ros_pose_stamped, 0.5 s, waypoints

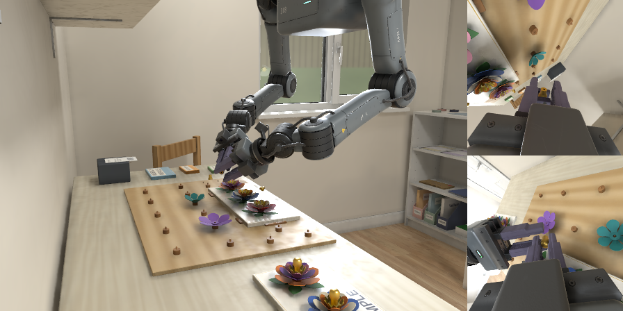R 317 16 134, 50 71 -50, 50 -71 -50, 15. L 326 46 125, 50 -71 -50, 71 0 71, 26. Base. Camera 657 1015 381, -34 -92 -20, -94 35 -1
right_pose: {position: {x: 0.3166, y: 0.0162, z: 0.1340}, orientation: {x: -0.854, y: -0.145, z: -0.353, w: 0.354}}
right_gripper: {position: 0.0147}
left_pose: {position: {x: 0.3261, y: 0.0455, z: 0.1247}, orientation: {x: 0.708, y: 0.497, z: -0.002, w: 0.502}}
left_gripper: {position: 0.0259}
base: {forward: 0.0000, left: 0.0000, turn_left: 0.000}

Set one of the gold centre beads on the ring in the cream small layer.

right_pose: {position: {x: 0.2942, y: 0.0228, z: 0.1349}, orientation: {x: -0.901, y: -0.129, z: -0.277, w: 0.307}}
right_gripper: {position: 0.0000}
left_pose: {position: {x: 0.3033, y: 0.0948, z: 0.1394}, orientation: {x: 0.831, y: 0.344, z: 0.155, w: 0.409}}
base: {forward: 0.0000, left: 0.0001, turn_left: 0.000}
